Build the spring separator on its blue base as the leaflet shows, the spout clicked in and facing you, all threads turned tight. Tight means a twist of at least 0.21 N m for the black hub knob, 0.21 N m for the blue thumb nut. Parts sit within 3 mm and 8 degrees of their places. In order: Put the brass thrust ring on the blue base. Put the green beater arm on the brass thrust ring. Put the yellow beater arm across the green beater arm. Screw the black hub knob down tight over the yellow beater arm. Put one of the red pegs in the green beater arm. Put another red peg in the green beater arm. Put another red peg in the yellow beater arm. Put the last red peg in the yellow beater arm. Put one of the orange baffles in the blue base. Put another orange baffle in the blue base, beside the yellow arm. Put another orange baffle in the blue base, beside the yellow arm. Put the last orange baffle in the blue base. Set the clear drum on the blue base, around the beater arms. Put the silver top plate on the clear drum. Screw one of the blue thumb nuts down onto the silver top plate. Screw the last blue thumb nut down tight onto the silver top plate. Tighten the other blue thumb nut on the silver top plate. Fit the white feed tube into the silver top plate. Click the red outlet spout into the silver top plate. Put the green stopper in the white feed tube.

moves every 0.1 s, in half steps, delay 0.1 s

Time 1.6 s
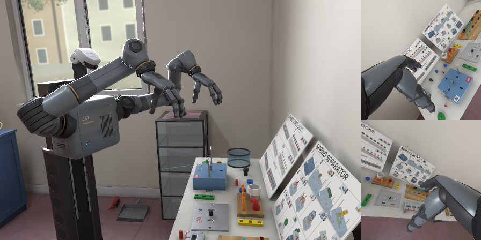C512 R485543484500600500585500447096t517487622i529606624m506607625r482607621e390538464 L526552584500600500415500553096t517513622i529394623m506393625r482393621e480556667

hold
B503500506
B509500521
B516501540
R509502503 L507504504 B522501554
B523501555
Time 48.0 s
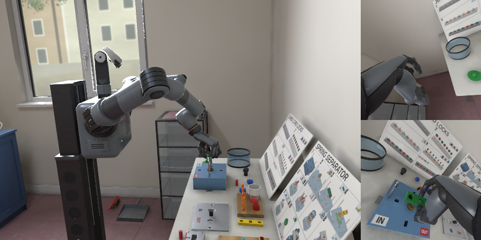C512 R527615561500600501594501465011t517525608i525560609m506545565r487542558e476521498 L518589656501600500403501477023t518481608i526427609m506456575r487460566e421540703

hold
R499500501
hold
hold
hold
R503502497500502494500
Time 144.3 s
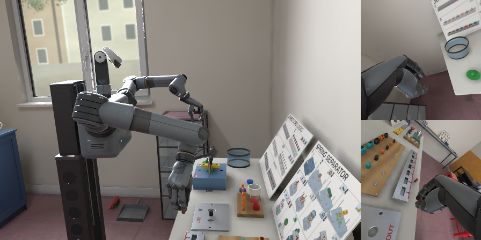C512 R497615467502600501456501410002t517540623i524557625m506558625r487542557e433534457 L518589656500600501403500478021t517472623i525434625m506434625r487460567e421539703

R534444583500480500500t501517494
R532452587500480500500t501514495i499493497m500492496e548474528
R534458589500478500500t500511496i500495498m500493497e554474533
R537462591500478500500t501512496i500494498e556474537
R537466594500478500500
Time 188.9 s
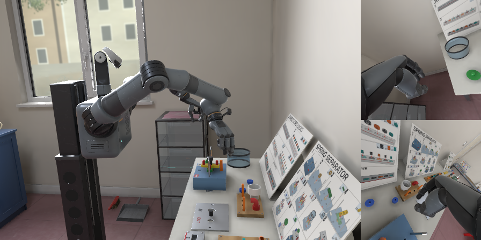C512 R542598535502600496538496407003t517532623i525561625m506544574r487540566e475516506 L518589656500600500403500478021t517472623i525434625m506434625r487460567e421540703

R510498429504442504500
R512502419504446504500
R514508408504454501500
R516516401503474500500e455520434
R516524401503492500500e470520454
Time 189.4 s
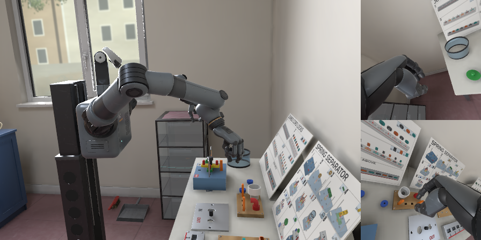C512 R546599513501600500577499436004t517532623i525561625m506544575r487540567e461517482 L518589656500600500402500478021t517472623i525434625m506434625r487460567e421540703

R516536406e481532459
R514548416500500500500e488542463
R510558435
R506562456
R504552479
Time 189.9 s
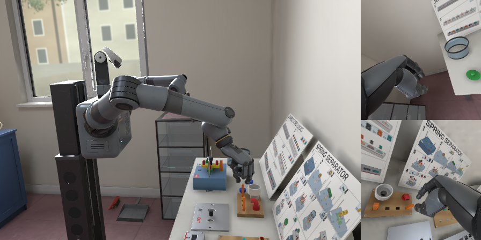C512 R549611491500600501578500437004t517532623i525561625m506544575r487540567e456525471 L518589656500600501402500478021t517472623i525434625m506434625r487460567e421540703

R501538496
R500518503
hold
hold
hold
R500500500
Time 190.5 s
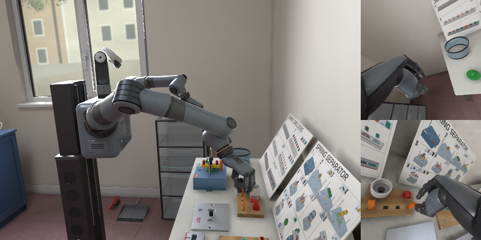C512 R550618490501600501578500437004t517532623i525561625m506544575r487540567e459529471 L518589656500600501403500478021t517472623i525434625m506434625r487460567e421539703

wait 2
R500506497
R501512496
R500520497
R500526500
R500526500
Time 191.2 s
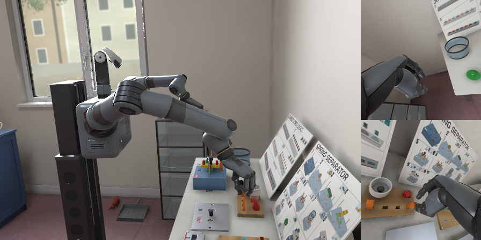C512 R550621489501600501578500437004t517532623i525561625m506544575r487540567e460530472 L518589656500600501403500478021t517472623i525434625m506434625r487460567e421539703

R500520500
hold
hold
R500500500
hold
Rt500502500i500498500
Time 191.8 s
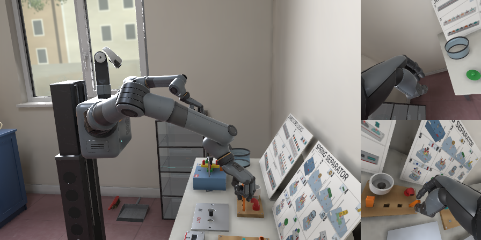C512 R550625489501600501578500437004t517532623i525561625m506544575r487540567e461531472 L518589656500600501403500478021t517472623i525434625m506434625r487460567e421539703

Rt500504500i500495500
hold
Rt500504500i500495500
Rt499500500i500498500
Rt500504499i499495498m500500499r500500499
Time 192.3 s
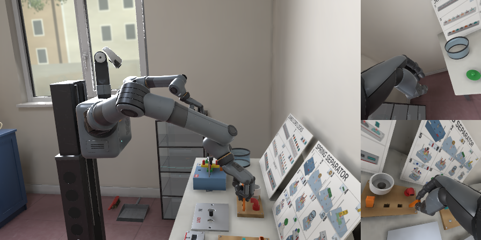C512 R550625489501600501578500437000t517536624i524557625m506544575r487540567e461531472 L518589656500600501403500478021t517472623i525434625m506434625r487460567e421539703

Rt501510496i499490495m500500497r500500497
Rt502514495i499487494
Rm500500497r500500497
Rm500500497r500500497
Rt503512496m500500497r500500497
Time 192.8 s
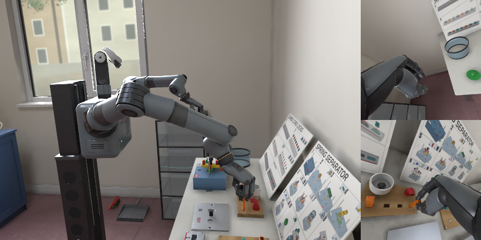C512 R550625489501600501578500437000t516537623i524555624m506544571r487540563e461531472 L518589656500600501403500478021t517472623i525434625m506434625r487460567e421539703

Rm500500497r500500497
Rm500500497r500500497
R500496500
R500480500t504512496m500500497r500501498
R499460501
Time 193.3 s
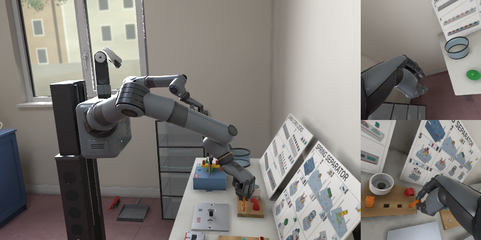C512 R550625489501600501578500437000t516537623i524555624m506544567r487540559e461531472 L518589656500600501403500478021t517472623i525434625m506434625r487460567e421539703

R494438506
R492422514m500501498r500501499
R485414527500502500500e473466499
R478414543e476464505
R471420561e482468507
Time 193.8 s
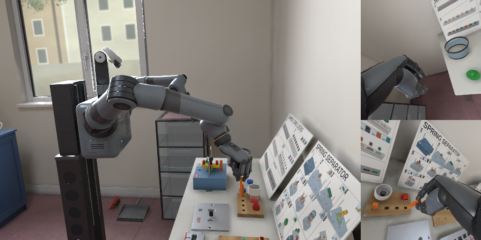C512 R547605493501600501577499437000t516537623i524555624m506545564r487542557e455525471 L518589656500600501403500478021t517472623i525434625m506434625r487460567e421539703

R466432573e487470510
R463442581499502501500
R460454584499508501500
R459464588501526501500
R457472590500546503500
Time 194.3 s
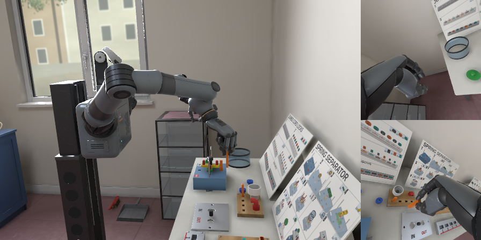C512 R537589514501600501574499433000t516537623i524555624m506545564r487542557e452517474 L518589656500600501403500478021t517472623i525434625m506434625r487460567e421539703

R462480585499558501500e554466583
R464486580499562501500e554474588
R467494574499564501500e551488586
R470498568499564501500e548498580
R470504566499562501500e544506576
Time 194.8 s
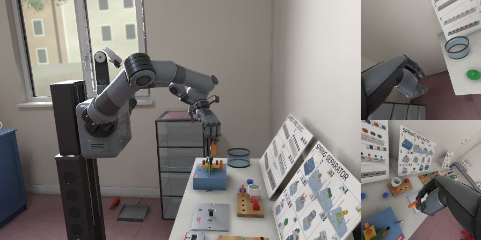C512 R527585536500600500527500404000t516537623i524555624m506545564r487542557e465510494 L518589656500600501403500478021t517472623i525434625m506434625r487460567e421539703

R470508566499562501500
R470512566499562501500
R468518567499562501500
R467528568499562499500
R468540564499560499500
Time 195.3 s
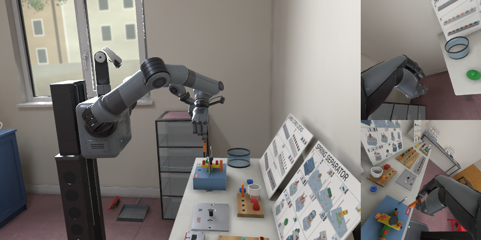C512 R519588554499600498469498405000t516537623i524555624m506545564r487542557e476514513 L518589656500600501403500478021t517472623i525434625m506434625r487460567e421539703

R475554551500552500500e527540541
R482564536500540500500e523538528
R492556517500524500500
R499538504
R500520500503502500500
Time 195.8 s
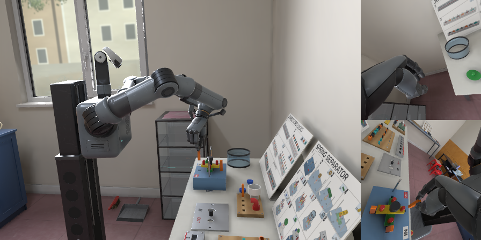C512 R514602564499600497436497423000t516537623i524555624m506545564r487542557e482524522 L518589656500600501403500478021t517472623i525434625m506434625r487460567e421539703

hold
hold
hold
R500502500
R500506500
R500512500
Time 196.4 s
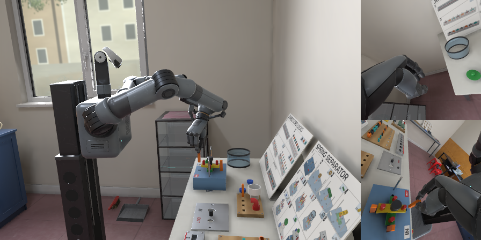C512 R514604565499600498436498423000t516537623i524555624m506545564r487542557e483525522 L518589656500600500403500478021t517472623i525434625m506434625r487460567e421539703

R500518500501500499500
R500526500
R499530499
R499528499
R500524500t504513496r500501499
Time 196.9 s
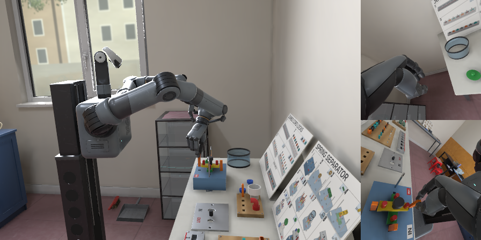C512 R514609565499600499436499423000t516537623i524555624m506545564r487542557e484528522 L518589656500600501403500478021t517472623i525434625m506434625r487460567e421539703

R500522500
R500520500
R500516500
R500514500
R500508500
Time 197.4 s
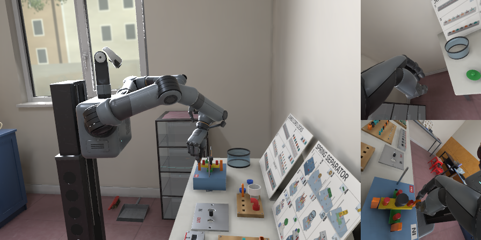C512 R514615565499600499436499423000t517537623i524555624m506545564r486543556e486531523 L518589656500600501403500478021t517472623i525434625m506434625r487460567e421539703

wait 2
Rt503510497i499491497
Rt501503499i500497499
Rt500499500i500501500
Rt500498500
Rt500498500i500502500
hold
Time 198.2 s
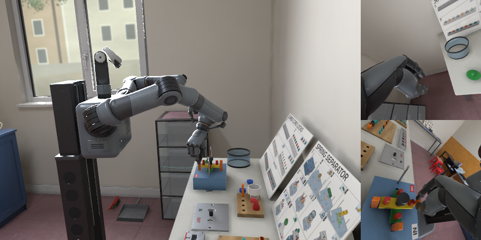C512 R514616565500600499436499423000t516536623i524557625m506545564r486543556e486532523 L518589656500600500403500478021t517472623i525434625m506434625r487460567e421539703

Rt500499500
Rm500500501r500500501
Rt500499500i500502500m500499505r500499504
Rt500498500m500498507r500499505
Rm500499507r500499505
Ri500501500m500500506r500499505
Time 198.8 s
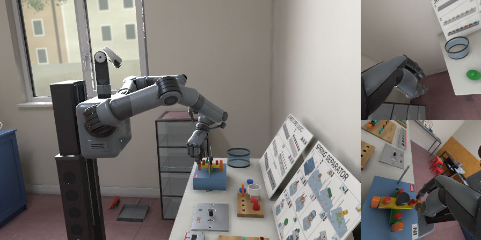C512 R514616565499600499436499423002t516533623i525560625m506543569r487542560e486532523 L518589656500600501403500478021t517472623i525434625m506434625r487460567e421539703

Rr500499505
R500496500r500499504
R500480500t501499501m500500501
R500462497500494500500m500500501
R508448489500476500500
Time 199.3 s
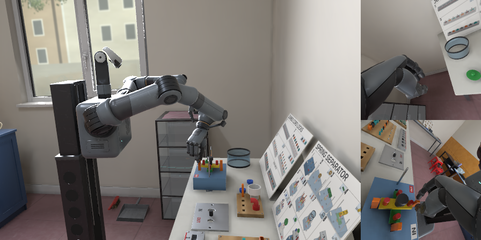C512 R514613565499600499436499423004t517532623i525560625m506544574r487541566e485531523 L518589656500600500403500478021t517472623i525434625m506434625r487460567e421539703

R517444477499458501500e479454493
R526454467499444501500
R531466460500436500500
R535476458500436500500
R533484457500436500500
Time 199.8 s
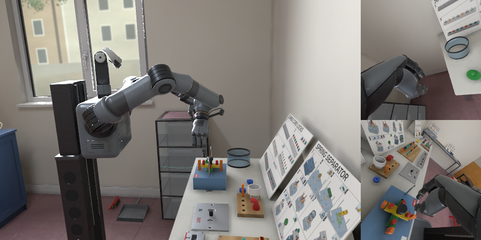C512 R520601557500600499478499402004t517532624i525560625m506544575r487541567e480520519 L518589656500600500403500478021t517472623i525434625m506434625r487460567e421539703

R533488460500434500500
R533492460500434500500
R532494459500434500500e471478447
R533496457500436500500e468482441
R537498453503436500500e467492434
